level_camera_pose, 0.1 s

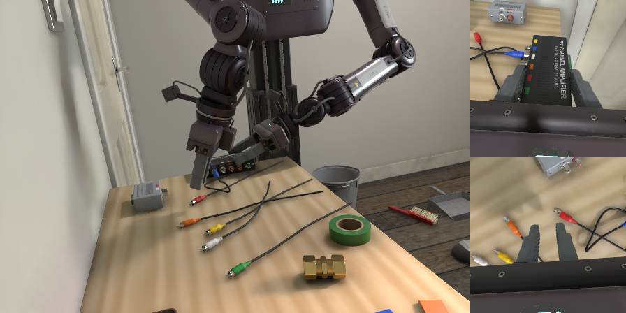R -96 254 642, -35 94 6, 19 1 98, 21. L -27 281 841, -91 36 -22, -23 1 97, 60. Camera 317, -4 32 95, 99 11 0
R476563411465594506519501598021 L493570460409536478477501597060

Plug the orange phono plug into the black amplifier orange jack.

R475564407463593501503501600021 L494575460411540477475500597049
